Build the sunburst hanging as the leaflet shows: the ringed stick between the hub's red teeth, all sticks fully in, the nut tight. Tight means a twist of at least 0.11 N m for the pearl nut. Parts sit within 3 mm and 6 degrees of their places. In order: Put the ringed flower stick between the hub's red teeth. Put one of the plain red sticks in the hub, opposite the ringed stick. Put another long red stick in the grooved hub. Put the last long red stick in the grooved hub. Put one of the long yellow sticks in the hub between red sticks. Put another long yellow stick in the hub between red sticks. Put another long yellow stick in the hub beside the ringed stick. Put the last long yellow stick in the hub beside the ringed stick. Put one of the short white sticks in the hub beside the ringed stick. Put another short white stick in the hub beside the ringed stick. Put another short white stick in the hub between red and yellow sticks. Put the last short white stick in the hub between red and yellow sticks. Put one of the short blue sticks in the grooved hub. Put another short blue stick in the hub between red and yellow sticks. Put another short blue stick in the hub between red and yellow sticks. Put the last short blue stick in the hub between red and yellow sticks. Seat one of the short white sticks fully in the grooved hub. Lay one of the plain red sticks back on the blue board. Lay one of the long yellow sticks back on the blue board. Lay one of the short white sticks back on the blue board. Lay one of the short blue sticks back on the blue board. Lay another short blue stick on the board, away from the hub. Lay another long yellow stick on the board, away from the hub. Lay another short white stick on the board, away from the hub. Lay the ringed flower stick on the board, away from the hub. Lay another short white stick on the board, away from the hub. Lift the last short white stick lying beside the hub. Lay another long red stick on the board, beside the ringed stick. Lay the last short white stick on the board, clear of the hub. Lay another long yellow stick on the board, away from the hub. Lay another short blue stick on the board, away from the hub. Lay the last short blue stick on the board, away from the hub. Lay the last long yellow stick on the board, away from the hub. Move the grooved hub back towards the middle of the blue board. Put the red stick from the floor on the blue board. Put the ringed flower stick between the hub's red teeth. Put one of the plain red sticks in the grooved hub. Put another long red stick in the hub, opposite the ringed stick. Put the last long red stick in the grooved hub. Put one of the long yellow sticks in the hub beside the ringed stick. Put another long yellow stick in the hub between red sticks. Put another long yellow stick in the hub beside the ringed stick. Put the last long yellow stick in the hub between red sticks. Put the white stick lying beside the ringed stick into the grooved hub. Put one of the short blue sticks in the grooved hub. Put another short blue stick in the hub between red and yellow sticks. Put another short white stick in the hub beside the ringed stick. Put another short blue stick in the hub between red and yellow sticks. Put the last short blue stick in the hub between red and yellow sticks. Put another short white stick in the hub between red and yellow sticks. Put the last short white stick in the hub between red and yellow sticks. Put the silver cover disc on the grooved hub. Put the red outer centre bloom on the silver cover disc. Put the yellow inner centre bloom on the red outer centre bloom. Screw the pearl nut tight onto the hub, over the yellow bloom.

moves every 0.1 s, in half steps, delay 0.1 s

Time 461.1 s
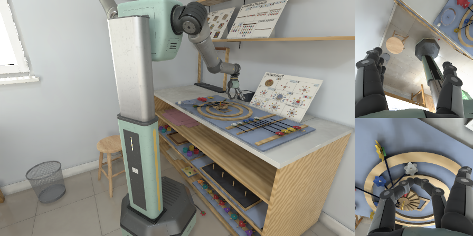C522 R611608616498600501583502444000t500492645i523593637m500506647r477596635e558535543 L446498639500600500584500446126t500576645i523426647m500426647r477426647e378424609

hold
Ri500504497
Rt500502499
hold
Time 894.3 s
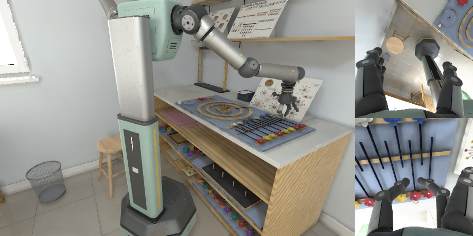C522 R664607516510599506587489548017t500482645i523601631m500516646r477601630e585534484 L445498640500600501585500447126t500576645i523426647m500426647r477426647e377424610

R497498499e475530526
Ri500501499e473530527
Re473528527
Re472526525
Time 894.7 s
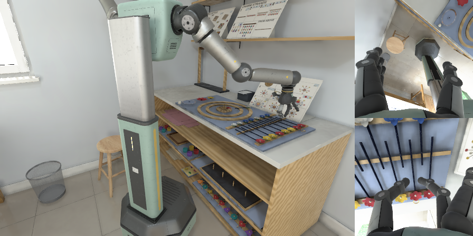C522 R664608516510599506587489548017t500482645i523603629m500516646r477603629e579541489 L445498640500600501585500447126t500576645i523426647m500426647r477426647e377424610

Re474524524
R497498499
hold
hold
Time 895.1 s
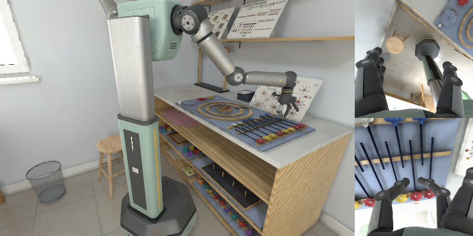C522 R664607516510599506587489548017t500482645i523603629m500516646r477603629e575544493 L445498640500600500585500447126t500576645i523426647m500426647r477426647e377424610

R497498499500500500500
R497500499
R498506501
R498512501
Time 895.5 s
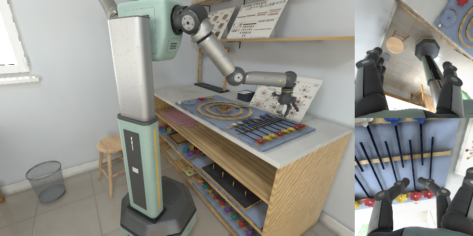C522 R664608516510599505587489548017t500482645i523603629m500516646r477603629e575544492 L445498640500600500585500447126t500576645i523426647m500426647r477426647e377424610

R498518501500498500500
R498522501
R500518500
R498512501
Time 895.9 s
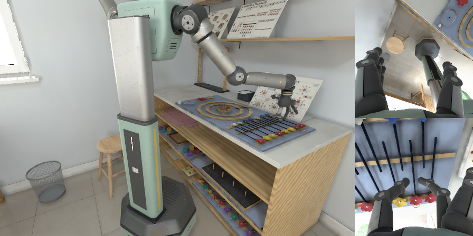C522 R664613516509599505587489549017t500482645i523603629m500516646r477603629e576543491 L445498640500600500585500447126t500576645i523426647m500426647r477426647e377424610

R497504499
hold
hold
hold
R498510501t500501500m500499500
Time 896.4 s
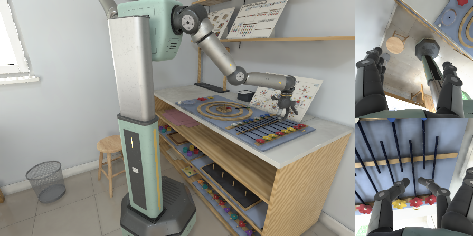C522 R664614516510599506587489549017t500482645i523603629m500516646r477603629e576543491 L445498640500600500585500447126t500576645i523426647m500426647r477426647e377424610

R499522503t500505500m500495500
R498524501
R499518498t500505500m500495500
Rt500505500m500495500
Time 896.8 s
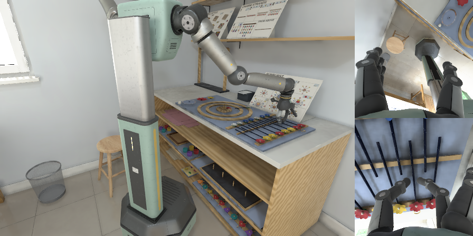C522 R664618517509599505587489549010t500485645i523603629m500512646r477603629e577542490 L445498640500600500585500447126t500576645i523426647m500426647r477426647e377424610

R497500499t500504500m500495500
R497500499t500504500m500495500
Rt500504500m500498500
Rt500502499i500499501m500496498r500499501
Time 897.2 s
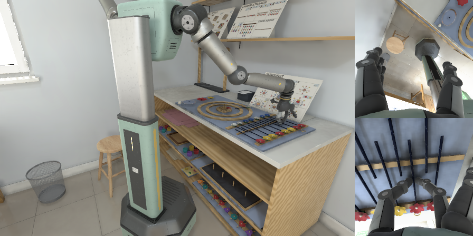C522 R664619517510599506587489549002t500489645i523603629m500509647r477603629e577542490 L445498640500600500585500447126t500576645i523426647m500426647r477426647e377424610

Rt500505497i500494505m500491495r500494505
Rm500490495
Rt500506498i500494505m500490496r500494505
Ri500494505r500494505
Ri500494505r500494505
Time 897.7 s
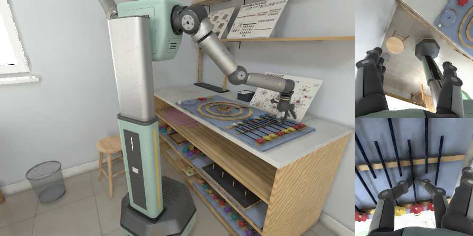C522 R664619517510599506587489549000t500489644i523597634m500508646r477597634e577542490 L445498640500600500585500447126t500576645i523426647m500426647r477426647e377424610

Rt500506498i500493505r500493505
R497492499i500493504r500493504
R498482501
R498466501i500494503r500495503
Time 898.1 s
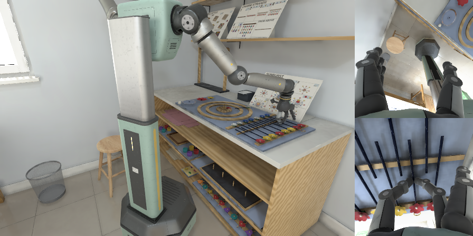C522 R664618517509599505587489549000t500490645i523588640m500508646r477588640e577543490 L445498640500600500585500447126t500576645i523426647m500426647r477426647e377424610

R497456504500498500500i500493504r500493504
R487464515500490500500
R476476532500482500500i500493503
R462484555500470500500
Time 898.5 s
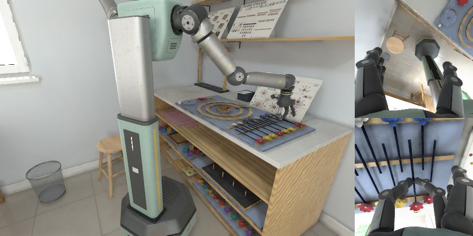C522 R662610521509599506583489555000t500490645i523581644m500508646r477581644e575544493 L445498640500600501585500447126t500576645i523426647m500426647r477426647e377424610

R452488573500458500500r500498501
R440494590501448502500
R431498604501442502500
R428498607500438500500
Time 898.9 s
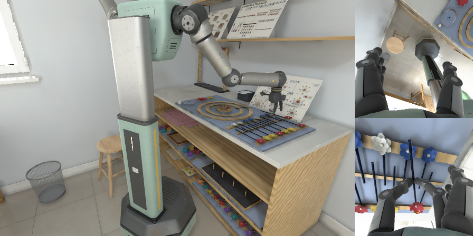C522 R651609537507599509561489578000t500490645i523578645m500508646r477580644e570547502 L445498640500600500585500447126t500576645i523426647m500426647r477426647e377424610

R428498607500438500500
R428498610501438502500
R428498607501440502500
R428498607501438502500
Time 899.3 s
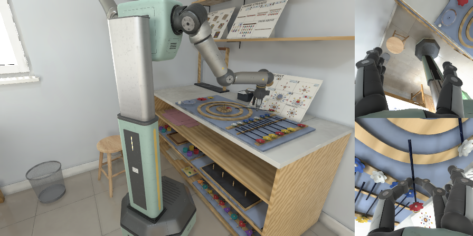C522 R634609564502599511513489599000t500490645i523578645m500508646r477580645e566548513 L445498640500600500585500447126t500576645i523426647m500426647r477426647e377424610

R430498606501440502500
R431502604503442501500
R435506597503444501500
R445508579501454502500
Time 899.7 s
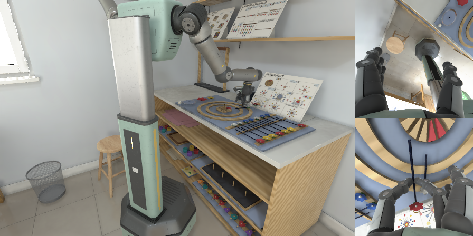C522 R621610585498599511474489596000t500490645i523578645m500508646r477580645e567544523 L445498640500600500585500447126t500576645i523426647m500426647r477426647e377424610

R459508561501466502500
R474512538503478501500
R487512518502488499500
R494506505
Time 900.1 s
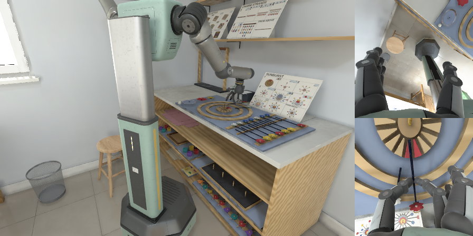C522 R613613597495599509452489587000t500490645i523578645m500508646r477580645e568541527 L445498640500600500585500447126t500576645i523426647m500426647r477426647e377424610

R497500499
hold
hold
hold
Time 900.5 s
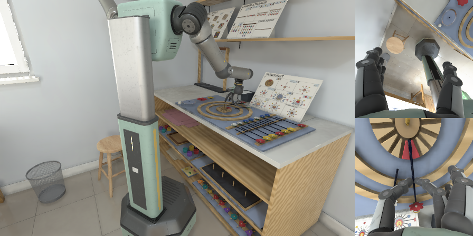C522 R613613597495599510452489587000t500490645i523578645m500508646r477580645e568541527 L445498640500600500585500447126t500576645i523426647m500426647r477426647e377424610

hold
R501498497
hold
R501498497
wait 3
R498506496
R498516496
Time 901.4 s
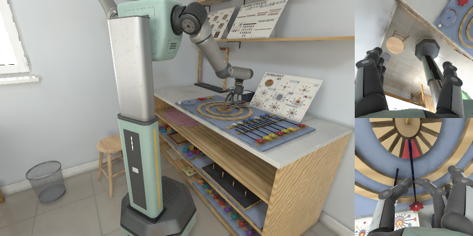C522 R613614597495599510452489587000t500490645i523578645m500508646r477580645e568541527 L445498640500600500585500447126t500576645i523426647m500426647r477426647e377424610

R498518496
R499514498
R499510498
R496506497
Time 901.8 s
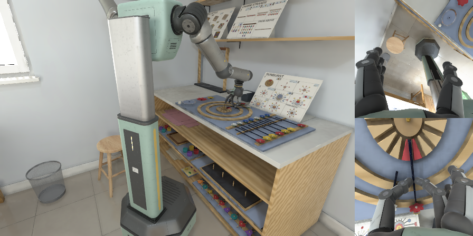C522 R613618597495599510452489587000t500490645i523578645m500508646r477580645e568541526 L445498640500600500585500447126t500576645i523426647m500426647r477426647e377424610

R496502496
R493500495
hold
hold
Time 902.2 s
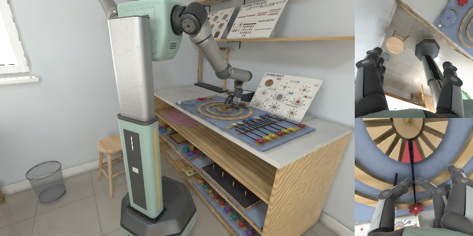C522 R612618597495599510452489587000t500490645i523578645m500508646r477580645e568542525 L445498640500600500585500447126t500576645i523426647m500426647r477426647e377424610

hold
Rt500503499m500495498
Rt500499500m500499500
Rm500501500
Rt500499500
Rt500499500m500501500
Rt500498500i500502499m500502500r500501499
Rt500495500i500503499m500506500r500503499
Rt500493500i500513493m500507500r500513493
Rt500495500i500517491r500514492
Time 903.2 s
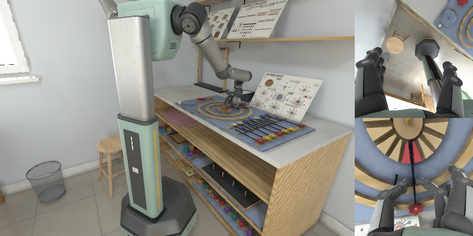C522 R612619597495599510452489587011t500485645i523582643m500514647r477584643e568542525 L445498640500600500585500447126t500576645i523426647m500426647r477426647e377424610

Ri500516490r500514490
Ri500512491r500509493
Rr500507494
Ri500508493r500507494
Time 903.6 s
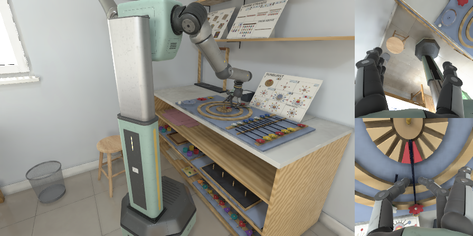C522 R612619597495599510452489587017t500482645i523596635m500517647r477596635e568542525 L445498640500600500585500447126t500576645i523426647m500426647r477426647e377424610

R499496498r500507494e520484504
Rr500507494e530474503
Ri500504496r500504496e533470504
R499498498e530470505
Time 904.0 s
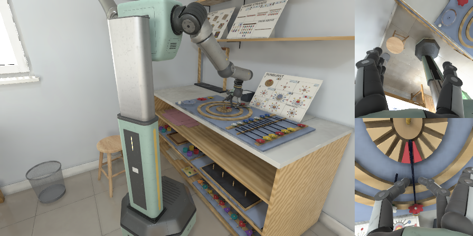C522 R612618597495599510452489587017t500482645i523601631m500517647r477602630e572538525 L445498640500600500585500447126t500576645i523426647m500426647r477426647e377424610

Re528472506
Ri500504496r500501499e526472507
Ri500504496e523472506
Re521472507
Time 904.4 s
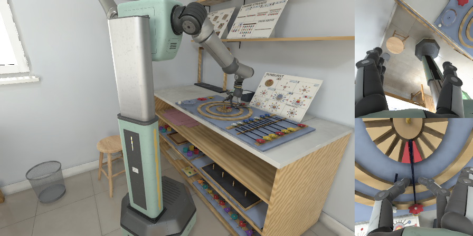C522 R612618597495599510452489587017t500482645i523600632m500517647r477603629e578532525 L445498640500600500585500447126t500576645i523426647m500426647r477426647e377424610

Re520474508
Re518474509
R499496498e516474510
Re514474511
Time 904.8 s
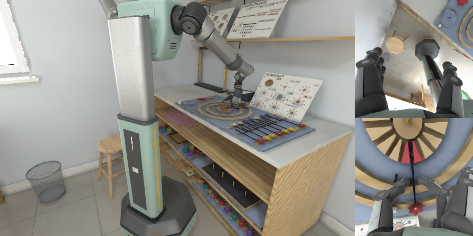C522 R612618597495599510452489587017t500482645i523600632m500517647r477603629e582527526 L445498640500600500585500447126t500576645i523426647m500426647r477426647e377424610

R499498498501498502500e513474512
Re513474512
R499496498e512476510
Re510476511
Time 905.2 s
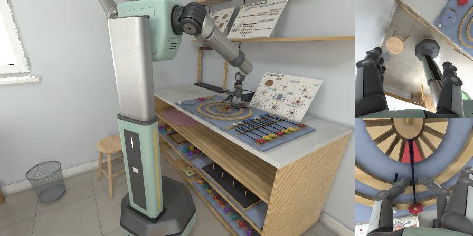C522 R612618597494599510451489587017t500482645i523600632m500517647r477603629e585523527 L445498640500600500585500447126t500576645i523426647m500426647r477426647e377424610

Re510474511
Re510474511
R497494499
R499486498
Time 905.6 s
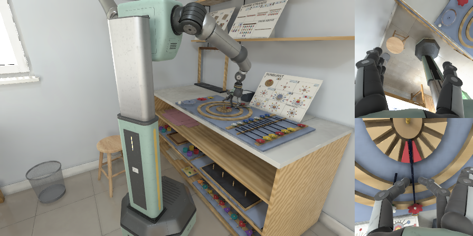C522 R612618597494599510451489587017t500482645i523600632m500517647r477603629e588518528 L445498640500600500585500447126t500576645i523426647m500426647r477426647e377424610

R499476494
R497468490500502500500
R495468480500508500500e519488470
R495472462500514500500
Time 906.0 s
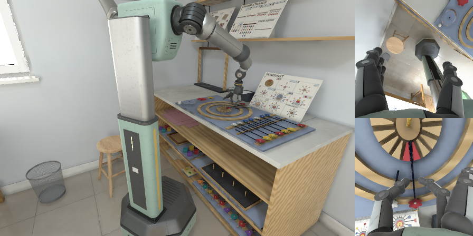C522 R611612595495599510454489588017t500482645i523600632m500517647r477603629e591516523 L445498640500600500585500447126t500576645i523426647m500426647r477426647e377424610

R491478442500522500500
R487486421500528500500
R487494402500536500500
R486496386500542500500
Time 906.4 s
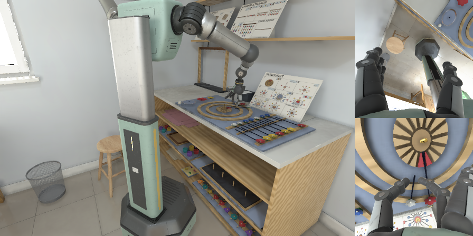C522 R609610579498599511474489596017t500482645i523600632m500517647r477603629e596517502 L445498640500600500585500447126t500576645i523426647m500426647r477426647e377424610

R483498377501546502500
R480498371501548502500
R481498373501548502500
R481498373498550501500
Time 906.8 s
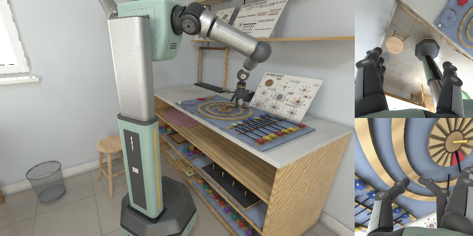C522 R605609548502599511514488598017t500482645i523599632m500517647r477603629e598511474 L445498640500600500585500447126t500576645i523426647m500426647r477426647e377424610

R481498373498550501500
R481500373500548500500
R481498373501548502500
R480498371501548502500
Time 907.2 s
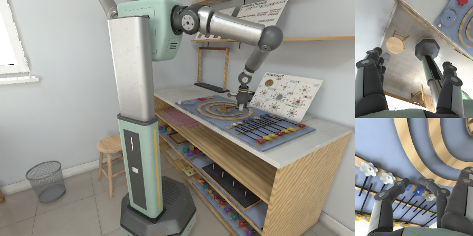C522 R602610523505599510545489589017t500482645i523599632m500517647r477603629e596494455 L445498640500600500585500447126t500576645i523426647m500426647r477426647e377424610

R480498371500548500500
R479500374500548500500
R483502381500544500500
R486506395500540500500
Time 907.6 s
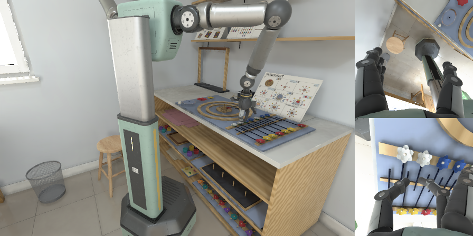C522 R598610493509599507576489564017t500482645i523599632m500517647r477603629e595474449 L445498640500600500585500447126t500576645i523426647m500426647r477426647e377424610

R486512413500534500500
R488516432500524500500
R491516451500516500500
R494512470500510500500
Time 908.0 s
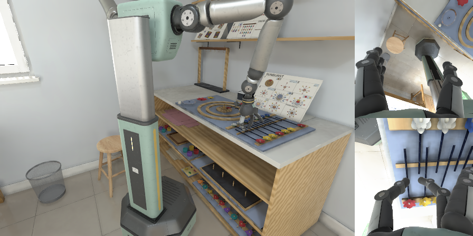C522 R596613481510599506585489551017t500482645i523599632m500517647r477603629e595470449 L445498640500600500585500447126t500576645i523426647m500426647r477426647e377424610

R497508486500506500500
hold
R497500499
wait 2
R497498499
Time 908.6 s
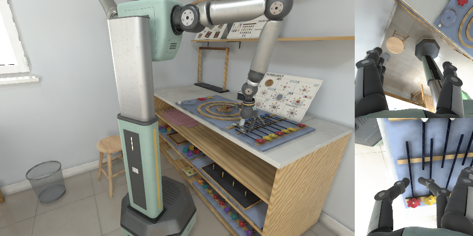C522 R596614479510599505587489549017t500482645i523599632m500517647r477603629e595471448 L445498640500600500585500447126t500576645i523426647m500426647r477426647e377424610

hold
R496498502
hold
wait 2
R496502496t500504500i500503497m500496500
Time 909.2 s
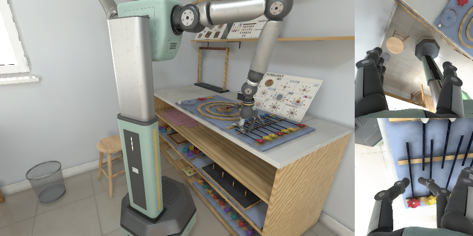C522 R595614479510599505587489549017t500482645i523599632m500517647r477603629e595471448 L445498640500600500585500447126t500576645i523426647m500426647r477426647e377424610

R494506492t500505500m500494500
R494514492t500505500
R495518494500502500500t500505500m500494500
R497518495t500505500m500494500
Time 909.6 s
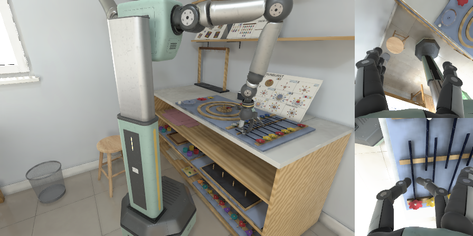C522 R594617478509599505587489548007t500487645i523599633m500511647r477603629e595474448 L445498640500600500585500447126t500576645i523426647m500426647r477426647e377424610

R499516498t500505500m500494500
R497510499t500505500m500495500
R497502499t500501499m500496498
Rt500504498i500502498m500490495r500497503
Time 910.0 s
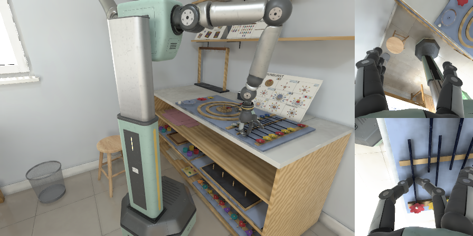C522 R594620478510599505587489548001t500490645i523599633m500509648r477603629e595476448 L445498640500600500585500447126t500576645i523426647m500426647r477426647e377424610

Rt500505497i500498502m500487493r500494505
Ri500495504m500488494r500494505
Rt500506497i500494504m500489495r500494505
Ri500494504r500494505
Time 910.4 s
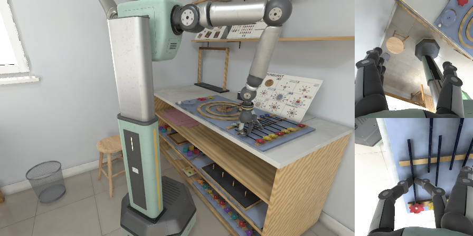C522 R594620478509599505587489548000t500490645i523594637m500507647r477597634e595476448 L445498640500600500585500447126t500576645i523426647m500426647r477426647e377424610

Rt500506498i500494504r500493505
Ri500493504r500493505
R499492498i500493504r500493504
R500482500r500493504
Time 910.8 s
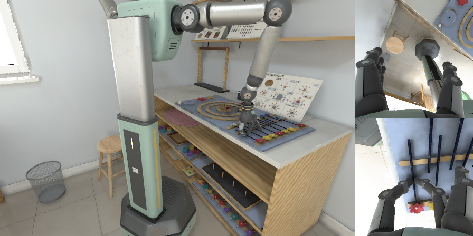C522 R594619478509599505587489548000t500489645i523586641m500507647r477589639e595476448 L445498640500600500585500447126t500576645i523426647m500426647r477426647e377424610

R498466501i500495503
R498456505i500495502r500494503
R499464521
R502478544r500495502
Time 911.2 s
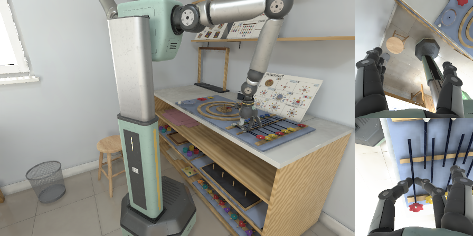C522 R595612480510599505587489548000t500489645i523580644m500507647r477582643e594469449 L445498640500600501585500447126t500576645i523426647m500426647r477426647e377424610

R506486571i500498501r500495502
R507490595
R508494614
R509498625
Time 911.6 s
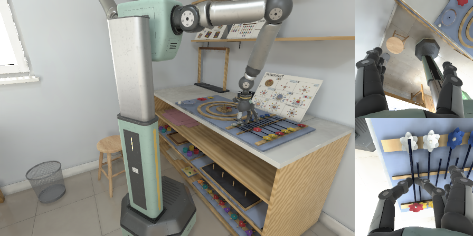C522 R596610500509599506587489548000t500489645i523578645m500507647r477578645e595478449 L445498640500600501585500447126t500576645i523426647m500426647r477426647e378424610

R510498627
R510498627
R509498630e504608567
R508500628
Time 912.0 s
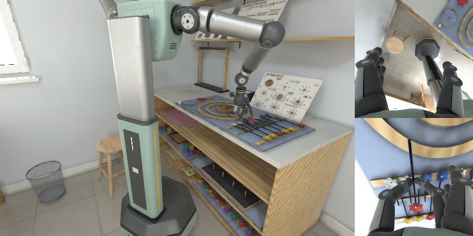C522 R599610528509599506587489548000t500489645i523578645m500507647r477578645e596501459 L445498640500600501585500447126t500576645i523426647m500426647r477426647e377424610

R510504627
R506508620
R506508602
R504508580
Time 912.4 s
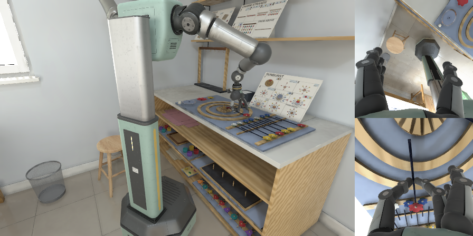C522 R602612556509599505587489548000t500489645i523578645m500507647r477578645e595518480 L445498640500600500585500447126t500576645i523426647m500426647r477426647e377424610

R501512551
R501512524
R501508506
R498502501502498499500
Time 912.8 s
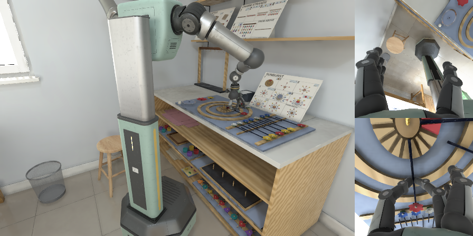C522 R602614562510599505587489548000t500489645i523578645m500507647r477578645e594522487 L445498640500600500585500447126t500576645i523426647m500426647r477426647e377424610

hold
hold
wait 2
R501498497
hold
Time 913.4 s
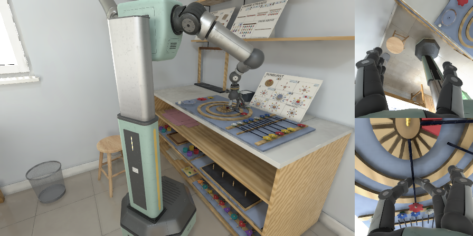C522 R602614562510599506586489549000t500489645i523578645m500507647r477578645e594522487 L445498640500600500585500447126t500576645i523426647m500426647r477426647e377424610

hold
hold
R499510498500502500500
R498518496
